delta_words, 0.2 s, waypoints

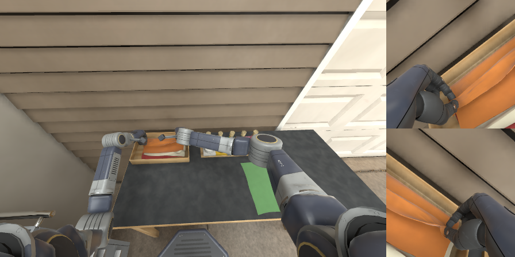R -87 610 490, -10 99 11, -14 -12 98, 0, tips 15 48 122, 15 61 125, 7 45 63, -10 43 56, -22 42 51. L -285 612 472, 10 99 11, -7 12 -99, 0, tips 16 -43 122, 16 -58 124, 7 -45 63, -10 -43 56, -22 -42 51. Base. Camera 672, 0 72 70, 100 0 0

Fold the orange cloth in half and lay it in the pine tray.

R right 0t501510496i502486495m500500501r500500500l501500501 L right 0 tipaway 0t500490496i501511496m500500500r500500500l500500500 B500500500
